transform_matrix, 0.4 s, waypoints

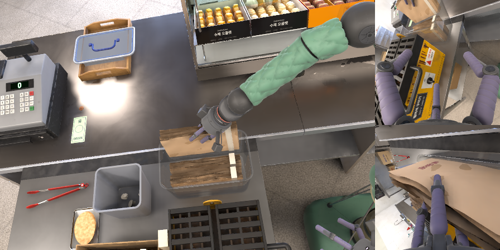R 755 -272 1037, 62 -1 -79, -69 -49 -53, 37. L 426 81 1055, 56 -66 -49, -81 -55 -20, 102. Camera 671 205 1999, 10 -48 -87, -99 7 -16
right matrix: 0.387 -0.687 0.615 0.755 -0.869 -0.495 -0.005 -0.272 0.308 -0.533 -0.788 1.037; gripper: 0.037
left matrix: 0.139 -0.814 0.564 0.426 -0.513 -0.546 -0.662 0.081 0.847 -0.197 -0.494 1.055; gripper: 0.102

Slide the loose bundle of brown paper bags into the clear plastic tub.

right matrix: 0.386 -0.686 0.617 0.755 -0.869 -0.495 -0.006 -0.260 0.309 -0.534 -0.787 0.888; gripper: 0.033
left matrix: 0.138 -0.814 0.564 0.426 -0.513 -0.546 -0.662 0.082 0.847 -0.198 -0.493 1.055
